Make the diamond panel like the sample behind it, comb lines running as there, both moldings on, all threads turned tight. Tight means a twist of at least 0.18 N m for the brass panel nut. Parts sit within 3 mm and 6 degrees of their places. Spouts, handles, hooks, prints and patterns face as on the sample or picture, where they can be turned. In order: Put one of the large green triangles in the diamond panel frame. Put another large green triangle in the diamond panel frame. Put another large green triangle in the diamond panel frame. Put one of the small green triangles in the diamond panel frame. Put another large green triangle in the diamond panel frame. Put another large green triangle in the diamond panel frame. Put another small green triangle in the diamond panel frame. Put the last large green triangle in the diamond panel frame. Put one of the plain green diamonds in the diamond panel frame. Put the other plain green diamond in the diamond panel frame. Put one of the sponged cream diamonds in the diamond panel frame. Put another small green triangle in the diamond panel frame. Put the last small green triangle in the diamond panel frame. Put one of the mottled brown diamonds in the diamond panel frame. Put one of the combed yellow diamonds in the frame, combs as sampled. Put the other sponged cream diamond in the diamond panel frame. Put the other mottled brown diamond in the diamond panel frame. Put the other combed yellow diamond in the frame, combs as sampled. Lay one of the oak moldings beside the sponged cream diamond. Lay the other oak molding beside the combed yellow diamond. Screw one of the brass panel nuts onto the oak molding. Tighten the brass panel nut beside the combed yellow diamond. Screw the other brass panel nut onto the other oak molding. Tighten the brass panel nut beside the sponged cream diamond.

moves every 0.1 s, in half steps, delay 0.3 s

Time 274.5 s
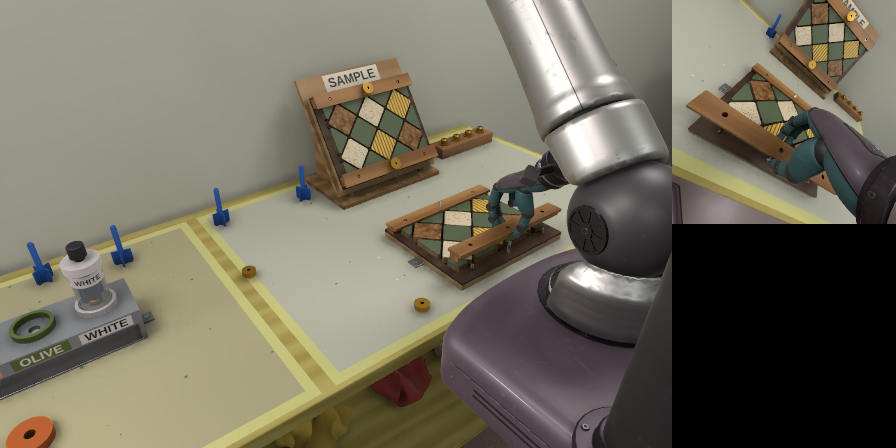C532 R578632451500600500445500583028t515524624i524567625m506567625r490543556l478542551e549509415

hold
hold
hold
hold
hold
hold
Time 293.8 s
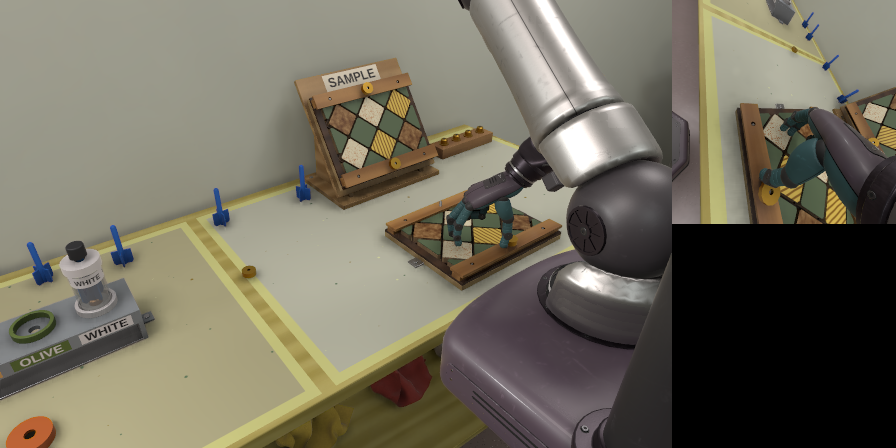C532 R564638453500600500401500511064t522510625i524589625m506590626r490540565l479539559e547518422

R537500467t496490500
R512500453t500491500
R489500452t506493500
R468500468t508498500
R455500488t508503501
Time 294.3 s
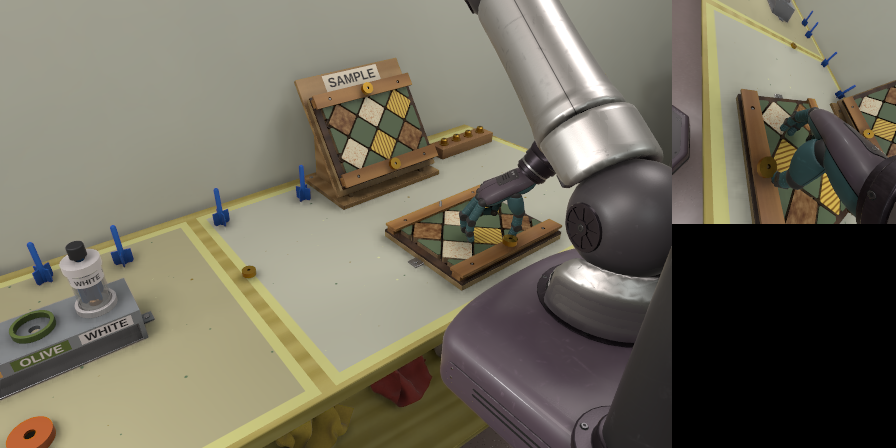C532 R572638452500600500401500510071t507503624i524589625m506590626r490540565l479539559e552519424

R455500514t505506501
R467500534t500508500
R492500546t495509500
R516500547t491506500
R537500532
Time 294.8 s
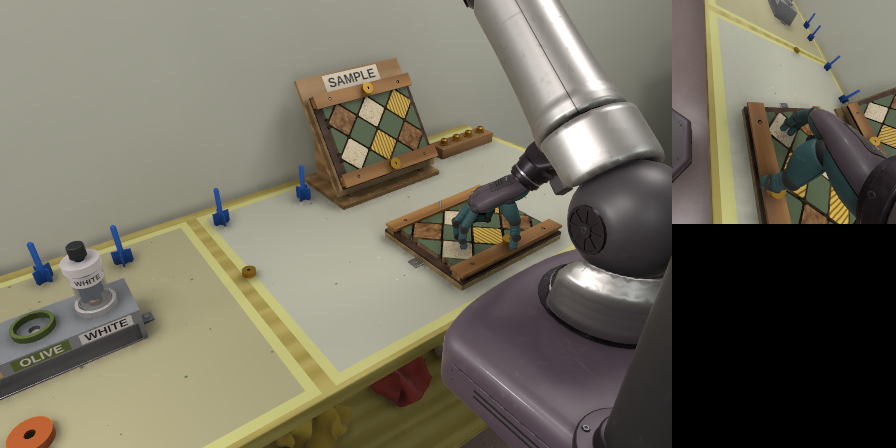C532 R565638450500600500401500511074t525500624i524589625m506590626r490540565l479539559e548518422

R548502509t489495500
R546502482t488489500
R536502465t487481500
R515504457t489472500
R497504460t494465500
